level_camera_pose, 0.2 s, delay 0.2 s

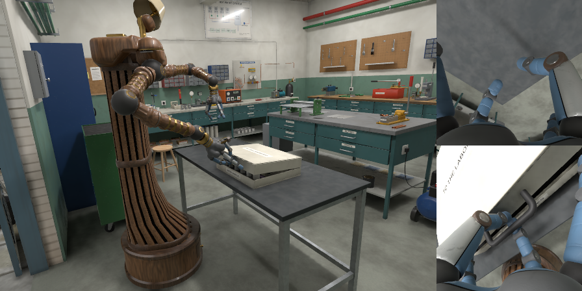R 45 478 1448, 63 70 34, -64 71 -28, 0, tips 0 -8 178, 131 0 169, 0 9 179, -131 0 169. L -42 310 2061, 0 100 -1, -88 0 -48, 44, tips 0 32 179, 144 0 160, 0 -32 179, -146 0 158. Base. Camera 590, -1 26 97, 100 5 0
R511620612563570534436571472000t500500500i500500500m500500500r500500500 L489578765500600499412500452044t500500500i500500500m500500500r500500500 B500500500

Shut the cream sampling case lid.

R511622612562570534436571472000t500502499m500494497 Li503500497r501500501
